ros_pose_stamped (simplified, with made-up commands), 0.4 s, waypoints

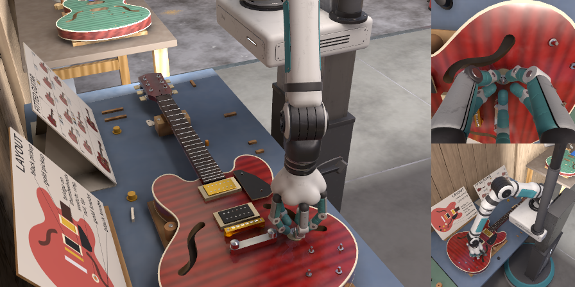R 233 498 92, 0 0 -100, 78 63 0, 24, tips 0 -20 147, 19 -6 146, 12 16 147, -12 16 147, -19 -6 147. Base. Camera 634 1133 802, -29 -78 -56, -93 36 -3
pose: {position: {x: 0.2332, y: 0.4983, z: 0.0924}, orientation: {x: 0.430, y: 0.903, z: 0.001, w: 0.000}}
gripper: {position: 0.0238}
thumb: {thumb_x: 0.0000, thumb_y: -0.0200, thumb_z: 0.1468}
index: {index_x: 0.0189, index_y: -0.0062, index_z: 0.1464}
middle: {middle_x: 0.0116, middle_y: 0.0161, middle_z: 0.1466}
ring: {ring_x: -0.0118, ring_y: 0.0159, ring_z: 0.1468}
little: {little_x: -0.0186, little_y: -0.0063, little_z: 0.1468}
base: {forward: 0.0000, left: 0.0000, turn_left: 0.000}

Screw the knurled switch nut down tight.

pose: {position: {x: 0.2328, y: 0.4988, z: 0.0889}, orientation: {x: 0.021, y: 1.000, z: 0.000, w: -0.001}}
gripper: {position: 0.0241}
thumb: {thumb_x: 0.0000, thumb_y: -0.0201, thumb_z: 0.1469}
index: {index_x: 0.0184, index_y: -0.0059, index_z: 0.1463}
middle: {middle_x: 0.0118, middle_y: 0.0162, middle_z: 0.1466}
ring: {ring_x: -0.0121, ring_y: 0.0161, ring_z: 0.1470}
little: {little_x: -0.0185, little_y: -0.0068, little_z: 0.1470}
base: {forward: 0.0001, left: -0.0001, turn_left: 0.000}
